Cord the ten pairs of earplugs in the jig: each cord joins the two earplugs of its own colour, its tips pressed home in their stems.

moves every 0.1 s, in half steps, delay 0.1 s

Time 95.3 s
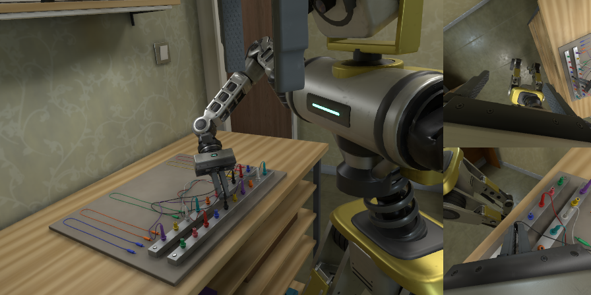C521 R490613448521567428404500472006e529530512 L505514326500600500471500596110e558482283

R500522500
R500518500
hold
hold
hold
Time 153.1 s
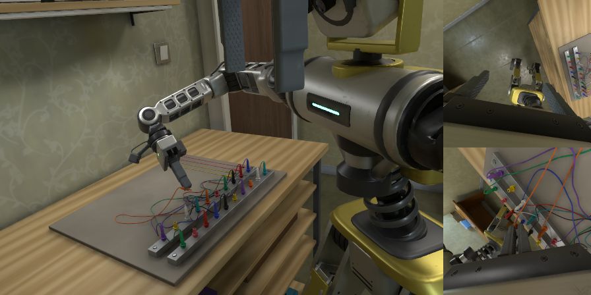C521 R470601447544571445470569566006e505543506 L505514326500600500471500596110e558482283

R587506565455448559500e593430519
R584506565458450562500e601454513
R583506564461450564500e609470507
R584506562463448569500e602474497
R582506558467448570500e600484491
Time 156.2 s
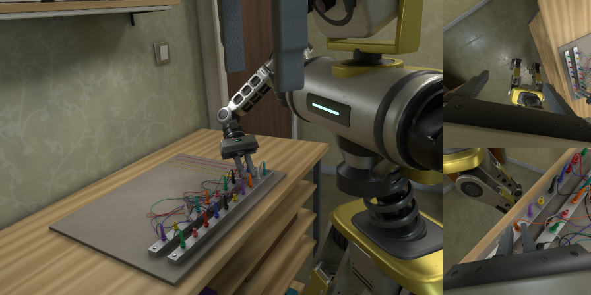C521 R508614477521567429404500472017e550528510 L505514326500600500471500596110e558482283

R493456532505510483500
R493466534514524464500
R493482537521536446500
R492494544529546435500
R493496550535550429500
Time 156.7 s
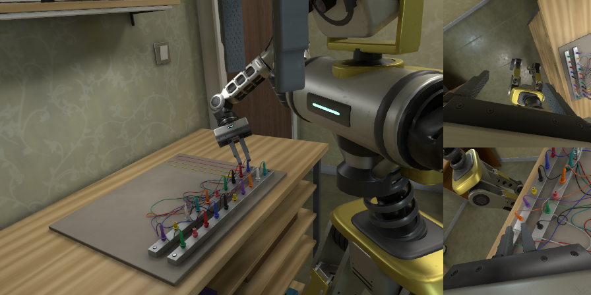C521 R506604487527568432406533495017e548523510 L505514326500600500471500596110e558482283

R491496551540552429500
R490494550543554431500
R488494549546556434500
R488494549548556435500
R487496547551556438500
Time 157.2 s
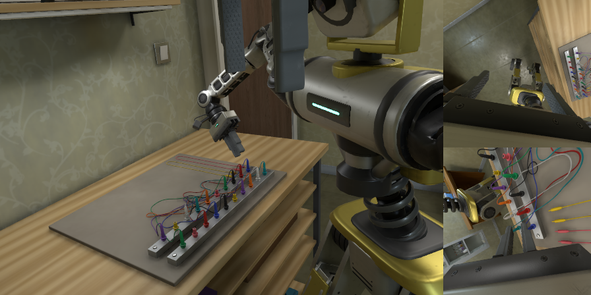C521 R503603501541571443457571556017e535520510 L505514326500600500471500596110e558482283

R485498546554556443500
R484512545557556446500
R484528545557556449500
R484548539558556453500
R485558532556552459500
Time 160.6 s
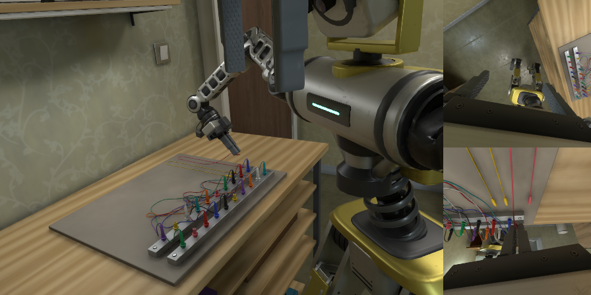C521 R501606514554574460542518589006e523522510 L505514326500600500471500596110e558482283

R481482443443446545500
R478500437445444550500
R477506436446446554500
R475506435449446556500
R475508435451446561500
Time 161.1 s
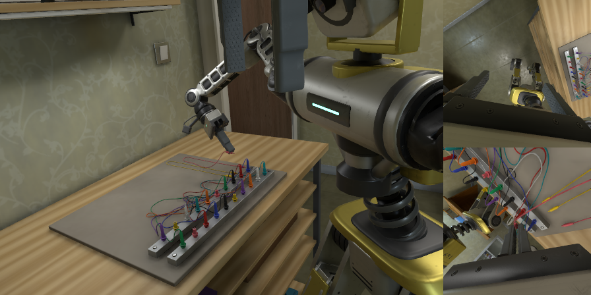C521 R497601500546572448484564575006e529521510 L505514326500600500471500596110e558482283

R474508433452448562500
R474506433457448563500
R472504432461448567500e513518504
R472504432461450570500e513520504
R473506435465452568500e510520504
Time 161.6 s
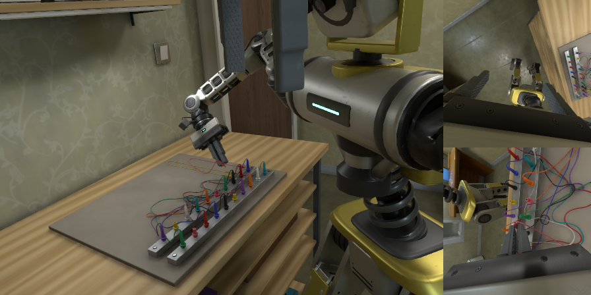C521 R489603480533569436416552513006e532525511 L505514326500600500471500596110e558482283

R474510442471456565500
R482522457479468551500
R490534475489480533500
R494532489495490517500
R498524496
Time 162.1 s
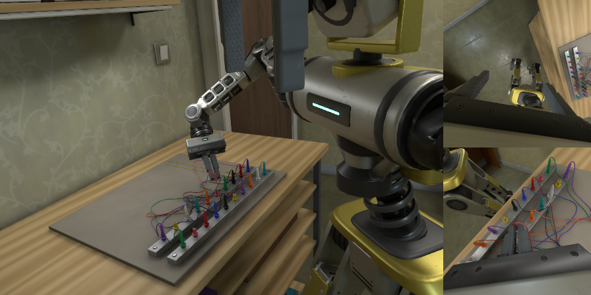C521 R484608466521567429404502473006e531530512 L505514326500600500471500596110e558482283

R500512500
R501504501
hold
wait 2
R499506501
R499512501
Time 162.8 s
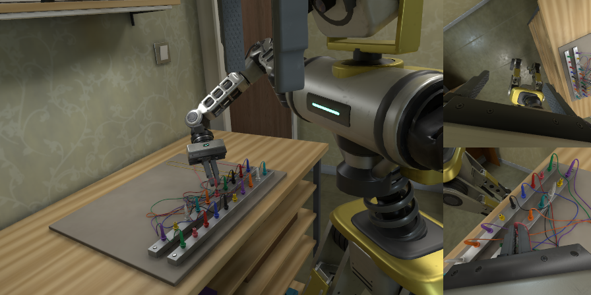C521 R484611466520567429404500472006e530531512 L505514326500600500471500596110e558482283

R500514500
R500516500
R500518500
R500522500
R500518500
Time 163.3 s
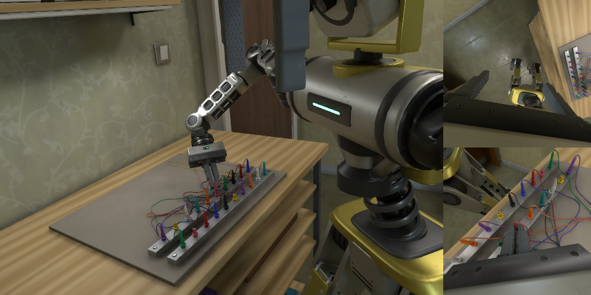C521 R483613466521566428404499472006e528532512 L505514326500600500471500596110e558482283

hold
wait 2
R500508500
R500504500503500500511
R500502500503500500500
hold
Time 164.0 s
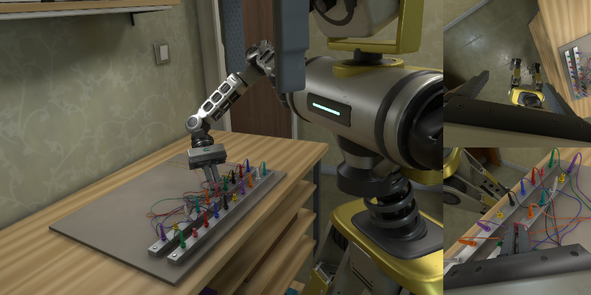C521 R484615466521566428404500472017e527532512 L505514326500600500471500596110e558482283

hold
R499498501
R496488510
R494474522
R494460530503504494500
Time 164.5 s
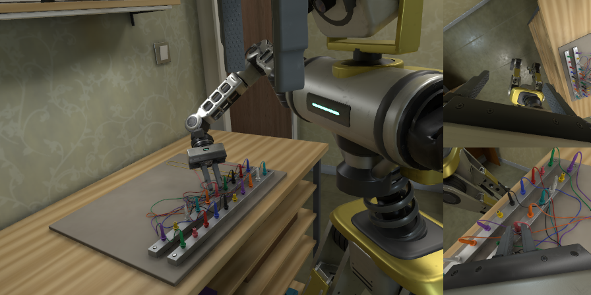C521 R483614467521567429404500472017e528532512 L505514326500600500471500596110e558482283

R499454534506510484500
R509468543514524464500
R520484553521536446500
R525492562529546435500
R529496569535550429500
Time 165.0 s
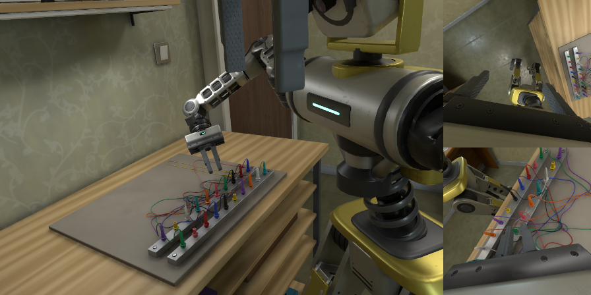C521 R485605478526568432404527490017e531529512 L505514326500600500471500596110e558482283

R529496572539552427500
R528496571542554430500
R528494571546554434500
R526494569549554437500
R525494568552556439500
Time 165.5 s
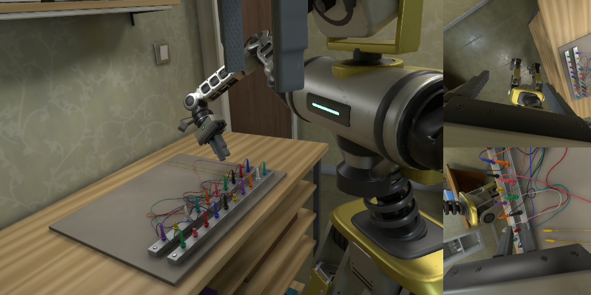C521 R492603497540571441450570550017e528525511 L505514326500600500471500596110e558482283

R523498567552556442500
R522512568555556445500
R522530565558556447500
R519546557558556453500
R514556547555552460500
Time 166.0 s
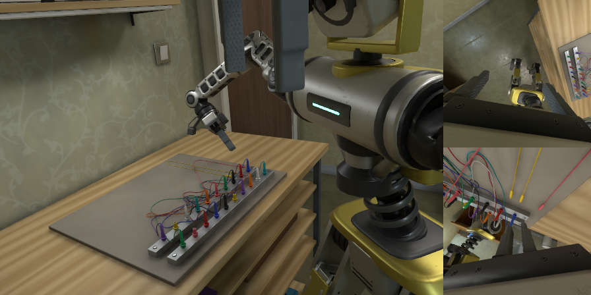C521 R499605516551573454523540589017e522526511 L505514326500600500471500596110e558482283

R509548532542538471500
R505532515529524483500
R502516504515510492500
R500504500504502498500
hold
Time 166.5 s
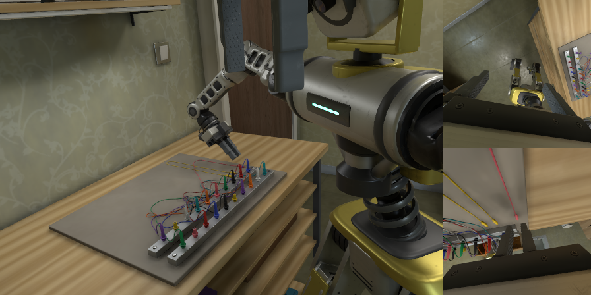C521 R501616524556574463556500583017e517532510 L505514326500600500471500596110e558482283

hold
R515516492
R529532486
R525536487
R512528492
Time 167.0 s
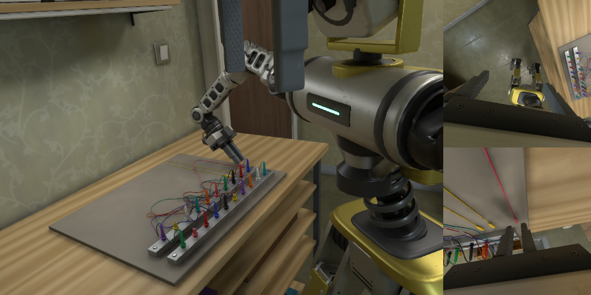C521 R505620522556574463556500583017e517531510 L505514326500600500471500596110e558482283

R506516497
hold
hold
R500500500500500500483
hold
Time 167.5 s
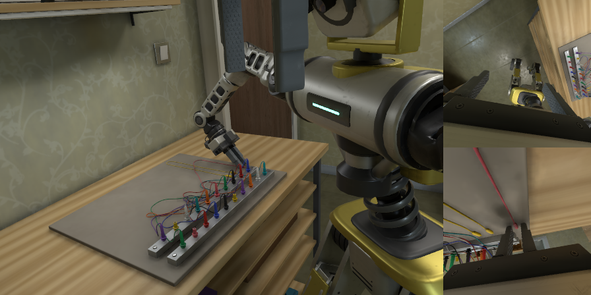C521 R506623521556574463556500583015e517532510 L505514326500600500471500596110e558482283

hold
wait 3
R499484499
R499464499499500501500
R499438499493494505500
R497420492482484511500e540458501
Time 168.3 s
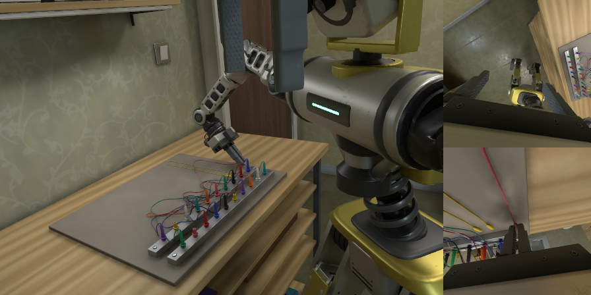C521 R506620521555574462556501583006e518530510 L505514326500600500471500596110e558482283

R493418469468470520500
R484428443456460528500
R473456416449454535500
R466482397448452540500
R463498386450452544500
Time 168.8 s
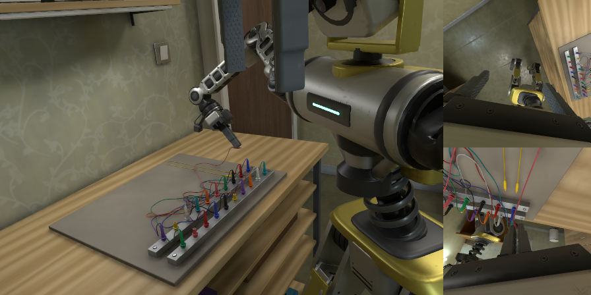C521 R502601509551573455524538589006e529520510 L505514326500600500471500596110e558482283

R461504384450454547500
R460506383452454548500
R458506382455454551500
R458506382457454553500
R457506380459454555500
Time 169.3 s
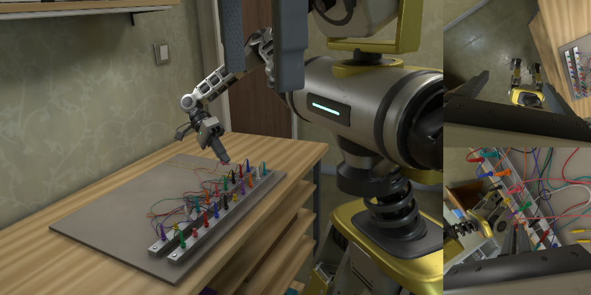C521 R492601477543571444462570560006e529524511 L505514326500600500471500596110e558482283

R455508379460454556500
R454508381462456560500
R454506381465456563500
R454504381468456563500
R456506385471458562500
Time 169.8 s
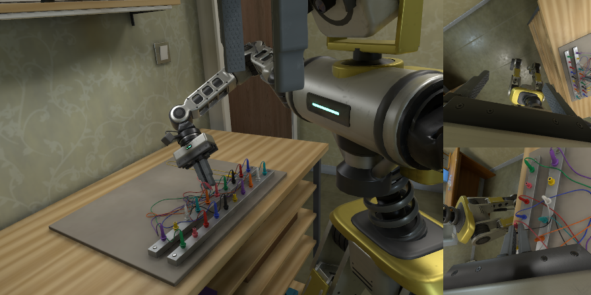C521 R480603444531569435412547508006e520533511 L505514326500600500471500596110e558482283

R461510397475462558500
R471522425481472545500
R482534454489484527500
R490536481495494514500
R497526494
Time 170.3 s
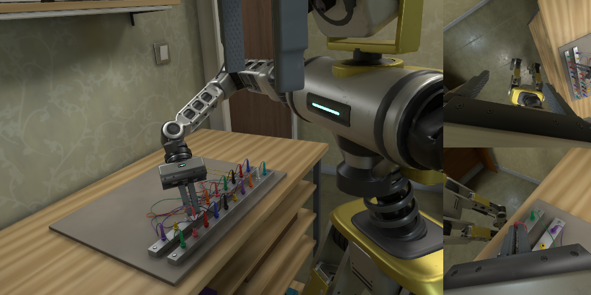C521 R471607421522567429404502473006e506542507 L505514326500600500471500596110e558482283

R500514500
R500506500
hold
hold
R499506501
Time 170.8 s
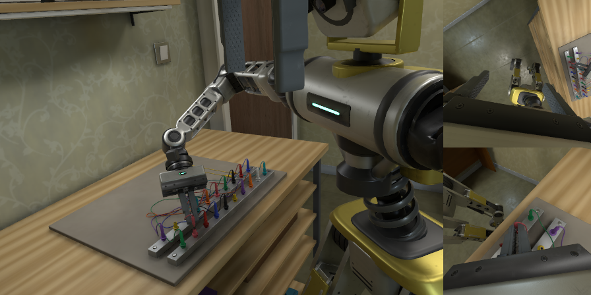C521 R471611420520567429404500472006e505543506 L505514326500600500471500596110e558482283

R499512501
R500516500
R500516500
R500520500
R500522500
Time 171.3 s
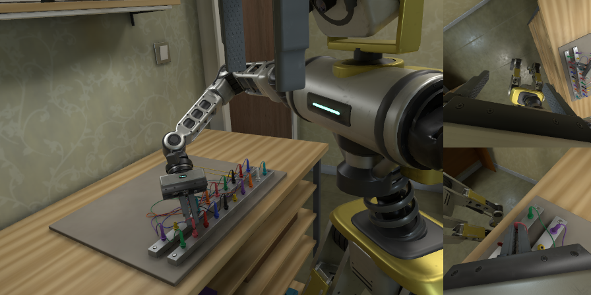C521 R471613420520566428404500472006e504544506 L505514326500600500471500596110e558482283

R500518500
hold
hold
hold
R500508500
R500504500503500500511
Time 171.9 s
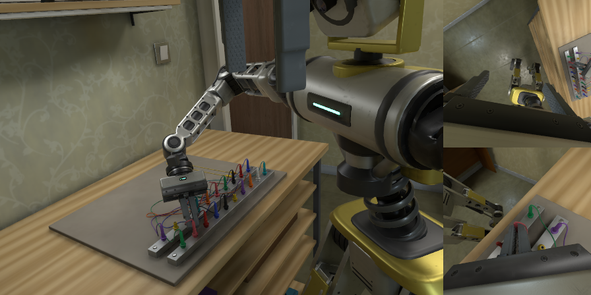C521 R471615420521566428404500472006e504545506 L505514326500600500471500596110e558482283

R500502500
hold
hold
R499496501
R496486510
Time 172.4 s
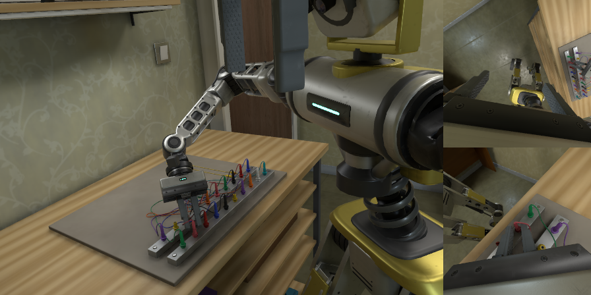C521 R471615420521567428404500472017e504545506 L505514326500600500471500596110e558482283

R494474522
R496462531503504494500
R499456543506510484500
R509466559514522464500
R520484577523536445500
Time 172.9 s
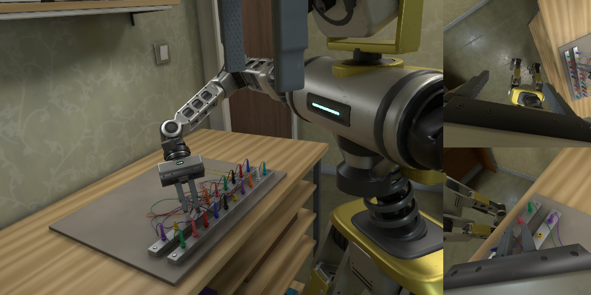C521 R470606429523567430403510478017e509540508 L505514326500600500471500596110e558482283

R526492594529546435500
R531496606535550429500
R533496610540552429500e533484508
R530496610543554431500
R528494609546554434500
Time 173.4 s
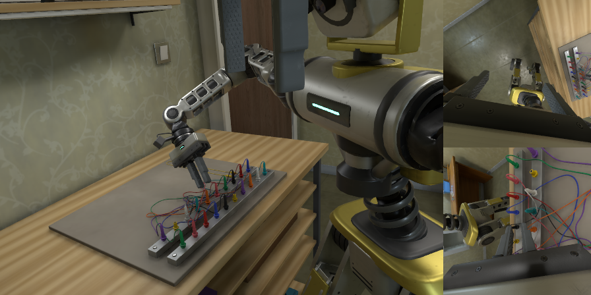C521 R478604456536570438430564532017e519534511 L505514326500600500471500596110e558482283

R528494609548554435500
R527496610551556438500
R526500609554556441500
R525514606557556446500
R524530602560556449500
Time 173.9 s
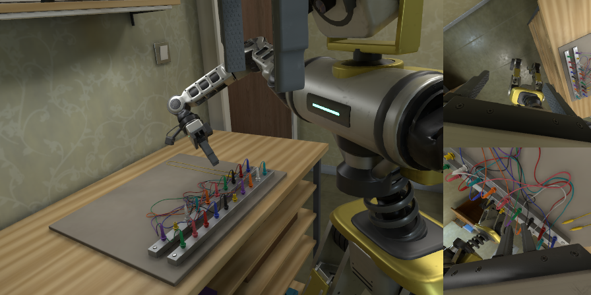C521 R485603486548572450502556583017e523529511 L505514326500600500471500596110e558482283

R519548592558554453500
R514558577554550457500
R510550549542538471500
R505534524529524483500
R502518510515510492500
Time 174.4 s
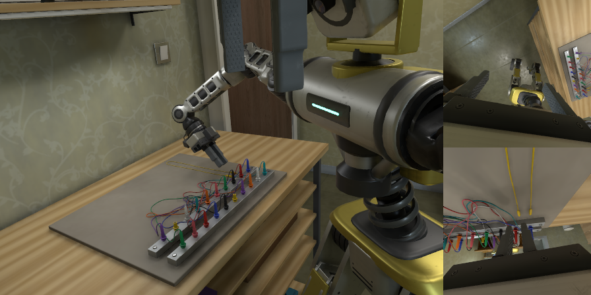C521 R490614506555574461554505584017e517533510 L505514326500600500471500596110e558482283

hold
R500502500500500500500
hold
R501504499
R514518491
R526532483500498500500
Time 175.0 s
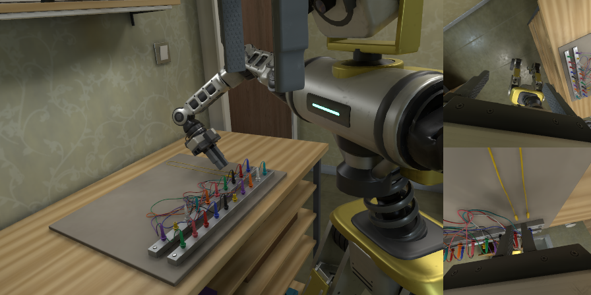C521 R490617507556574462556500583017e516534510 L505514326500600500471500596110e558482283

R523532486
R512528492
R506518497
hold
hold
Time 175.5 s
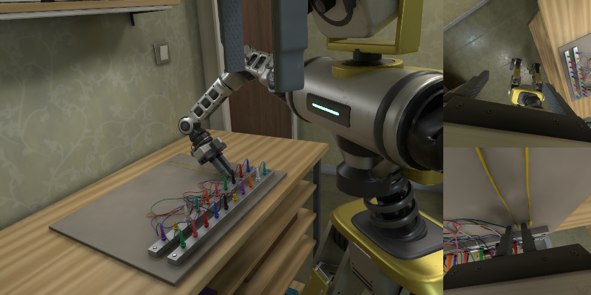C521 R494623504556574463556500583017e515535510 L505514326500600500471500596110e558482283

R500500500500500500483
hold
hold
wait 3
R499484501
R500464500499498501500
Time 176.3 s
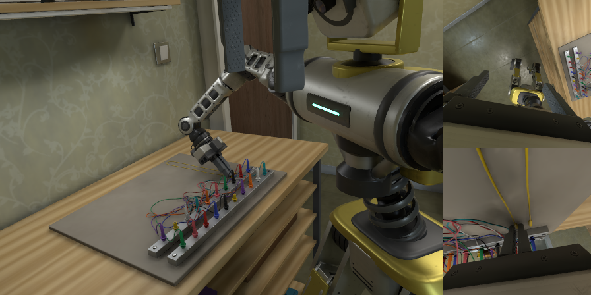C521 R494623504556574463556500583006e516535510 L505514326500600500471500596110e558482283

R501438499492492506500
R501420496481482512500
R502418486463468523500e545468503
R506428473451456534500
R506456457444448541500
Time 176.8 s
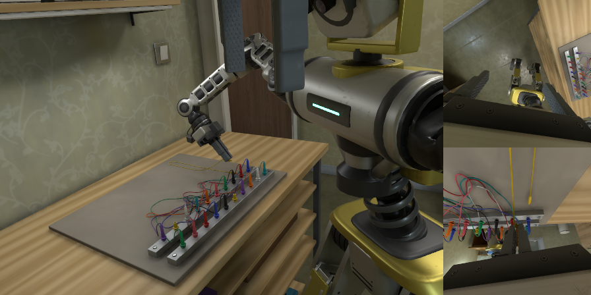C521 R495606503554574459542518589006e524526511 L505514326500600500471500596110e558482283

R506484446443444545500
R505500440445444550500
R505504440446446554500
R504506439449448556500
R501506439452448559500
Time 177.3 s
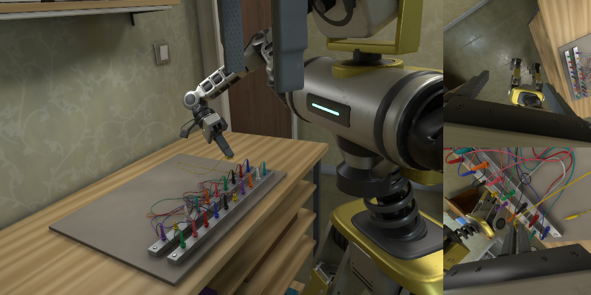C521 R496601488545572447477567570006e533524511 L505514326500600500471500596110e558482283

R500506438452446562500
R500506438455448565500
R498506436460448569500e531518501
R499504435463450569500e534522501
R498506439465452568500
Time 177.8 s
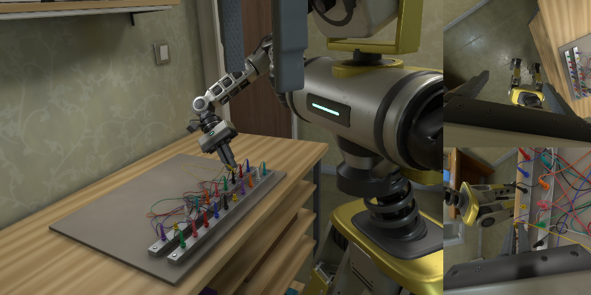C521 R496603471532569435416552513006e540527512 L505514326500600500471500596110e558483283

R496510445471456565500
R498522460481466551500
R500534476489478533500
R499532489494490516500
R499524499
